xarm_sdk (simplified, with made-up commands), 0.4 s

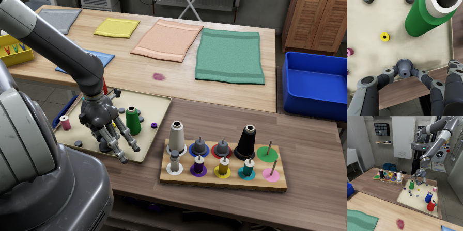R 458 169 860, -1 -4 -100, -24 -97 4, 27, tips 0 -27 176, 30 112 167, 0 23 178, -30 116 164. Base. Camera -98 -311 1620, 68 28 -68, 39 -92 0
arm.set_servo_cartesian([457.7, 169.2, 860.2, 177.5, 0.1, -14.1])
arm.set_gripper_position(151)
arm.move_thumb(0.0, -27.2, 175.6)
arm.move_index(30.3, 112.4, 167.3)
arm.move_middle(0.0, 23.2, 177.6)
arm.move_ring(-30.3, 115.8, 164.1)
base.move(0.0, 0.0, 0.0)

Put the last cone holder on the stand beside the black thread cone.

arm.set_servo_cartesian([460.2, 159.9, 900.5, 177.5, 0.1, -14.1])
arm.set_gripper_position(67)
arm.move_thumb(0.0, -15.9, 172.1)
arm.move_index(30.3, 100.9, 174.1)
arm.move_middle(0.0, 6.7, 171.4)
arm.move_ring(-30.3, 102.9, 172.7)
base.move(0.2, 0.0, 0.0)
